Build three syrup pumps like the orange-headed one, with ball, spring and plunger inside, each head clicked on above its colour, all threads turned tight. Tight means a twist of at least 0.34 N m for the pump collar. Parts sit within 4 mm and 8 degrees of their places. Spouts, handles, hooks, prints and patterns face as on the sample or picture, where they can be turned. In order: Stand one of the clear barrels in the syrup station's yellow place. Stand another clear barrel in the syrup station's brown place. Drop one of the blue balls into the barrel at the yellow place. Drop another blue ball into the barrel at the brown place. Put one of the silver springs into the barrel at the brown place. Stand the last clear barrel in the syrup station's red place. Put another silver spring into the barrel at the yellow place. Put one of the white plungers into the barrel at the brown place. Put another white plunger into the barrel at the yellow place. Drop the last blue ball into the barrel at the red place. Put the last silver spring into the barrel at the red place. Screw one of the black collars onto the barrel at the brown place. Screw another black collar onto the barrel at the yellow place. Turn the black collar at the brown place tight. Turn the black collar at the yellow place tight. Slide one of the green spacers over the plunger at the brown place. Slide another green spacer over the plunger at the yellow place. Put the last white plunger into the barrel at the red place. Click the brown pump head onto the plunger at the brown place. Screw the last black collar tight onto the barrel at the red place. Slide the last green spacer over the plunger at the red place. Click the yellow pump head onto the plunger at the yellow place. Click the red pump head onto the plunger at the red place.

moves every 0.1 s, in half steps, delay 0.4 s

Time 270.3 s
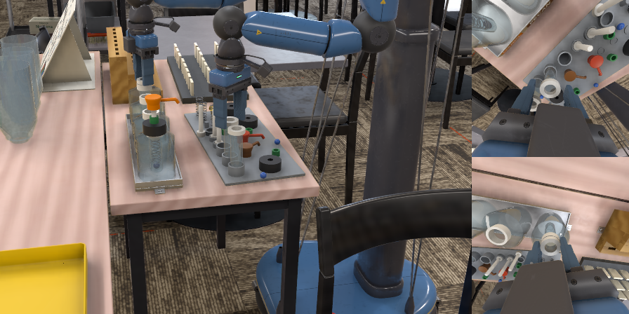C526 R439644661500600500447500584041e512583695 L497648602501600501562499579058e577594608

R502498500 L500496500
R502494500 L500494500
R502486500 L500486500
R504476499500498500500 L500472500
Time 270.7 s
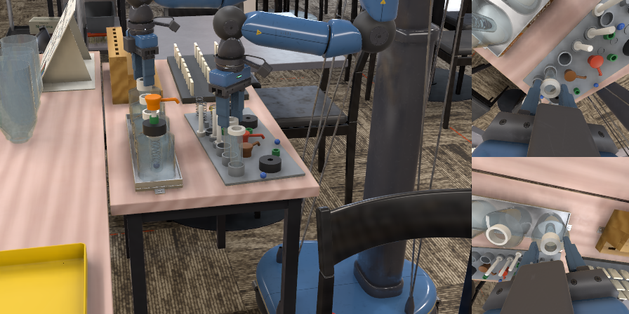C526 R439644661500600500447500584051e512583695 L497648602501600501562499579039e577594608

R515476497500494500500 L498452501500500502500
R526486496500488500500 L496432501499498504500
R542496495500480500500 L487424501499496504500
R557502493500472500500 L476428505501492504500
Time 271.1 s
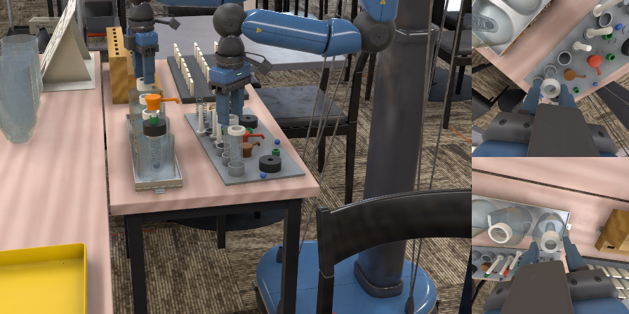C526 R440641661500600500446500584051e512583695 L497646602501600501562499579039e576594608

R568510491500468500500 L457436508500486508500
R570520490500468500500 L434446511501478513500
R570530490500466498500 L416456515502472511500
R570536490500466498500 L406464517503470507500
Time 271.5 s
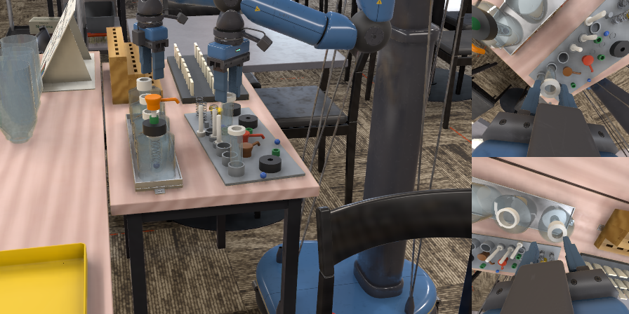C526 R447639660500600499436500577051e517586696 L495631602498600500560501580039e574594608

R570538490500466500500 L400470516503468503500
R570538490500466500500 L399476518504466499500
R570538490500466500500 L408482517503468495500
R572538490500466500500 L423492515502472490500
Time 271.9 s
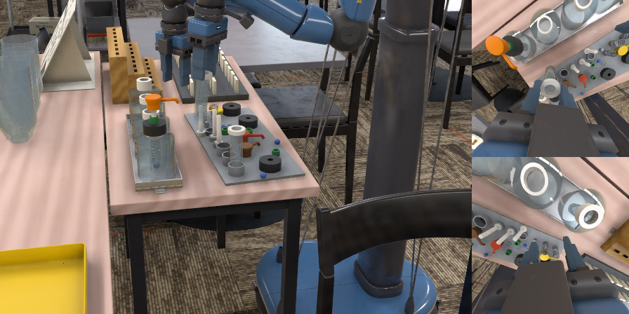C526 R463644658500600500419500558051e529590700 L480620605490600500544505590039e561593608

R568534491500468500500 L440500511502478490500
R560530491498472500500 L461502507500484490500
R547524492499478498500 L481500504500492492500
R532516495500486498500 L493500503
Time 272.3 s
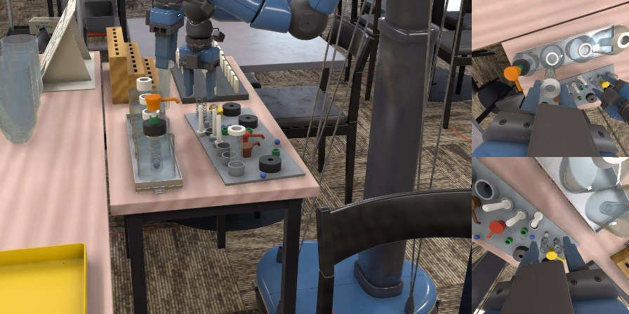C526 R478653655500600500406500535051e540593705 L458615609493600500521502598039e539587608

R517508498500492500500 L500500500
R506502499
hold
hold
